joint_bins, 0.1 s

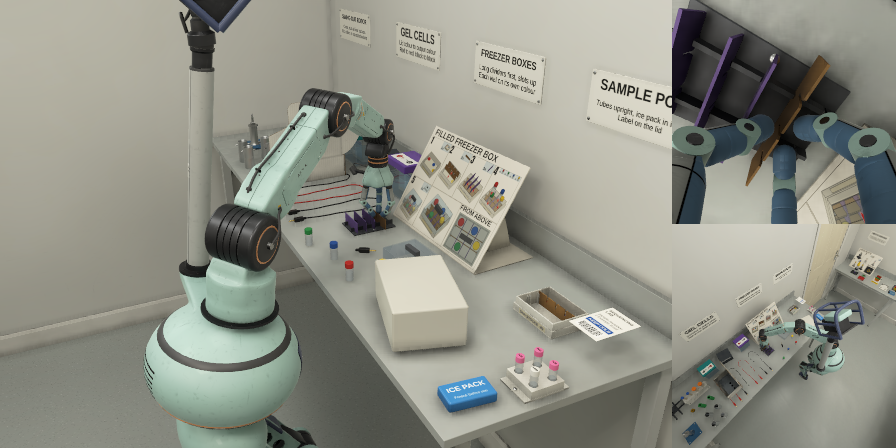R joints -40 50 63 -6 61 43, 471 413 40, -1 0 -100, 100 0 -1, 17, tips 0 -17 147, 14 9 147, -14 9 147. Torso joints 259. Base. Camera -263 -1127 813, 33 84 -43, 93 -38 -4

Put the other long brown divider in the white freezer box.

128 128 128 128 128 128 13 128 128 128 128 128 128 128 128 128 128 128 128 128
